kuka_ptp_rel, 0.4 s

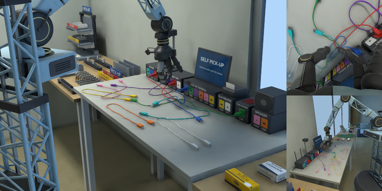R joints 13 48 -7 103 5 28 -27, 697 -223 128, 2 -6 -100, 100 8 2, 23, tips 0 -24 176, 30 125 157, 0 22 178, -30 123 159. Torso joints 635. Base. Camera -932 -1194 705, 78 53 -33, 55 -83 -4

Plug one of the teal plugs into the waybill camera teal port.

PTP_REL {A1 -7.07, A2 1.22, A3 -9.30, A4 1.49, A5 12.83, A6 2.37, A7 27.88}
GRIP(23.1)
